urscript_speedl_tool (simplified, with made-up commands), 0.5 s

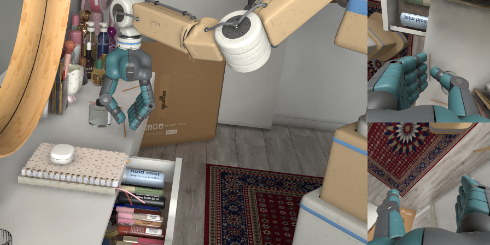R 337 511 2036, 0 100 0, -74 0 -67, 156, tips 0 -96 181, 43 93 184, 14 93 184, -14 93 184, -43 93 184. L -87 554 1334, 4 100 -1, -99 4 -14, 6, tips 0 17 180, 43 -15 183, 14 -15 183, -14 -15 183, -43 -15 183. Camera 605, 4 39 92, 99 -11 0

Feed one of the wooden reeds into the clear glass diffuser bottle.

right: speedl(in_tool([0.000, 0.000, 0.000, 0.00, 0.00, 0.00]), a=5)
right: rq_move(0)
right: set_thumb([0.000, 0.000, 0.000])
right: set_index([0.000, 0.000, 0.000])
right: set_middle([0.000, 0.000, 0.000])
right: set_ring([0.000, 0.000, 0.000])
right: set_little([0.000, 0.000, 0.000])
left: speedl(in_tool([-0.001, -0.002, 0.023, 0.00, 0.00, 0.00]), a=5)
left: rq_move(254)
left: set_thumb([0.000, -0.004, 0.000])
left: set_index([0.000, 0.005, 0.000])
left: set_middle([0.000, 0.005, 0.000])
left: set_ring([0.000, 0.005, 0.000])
left: set_little([0.000, 0.005, 0.000])
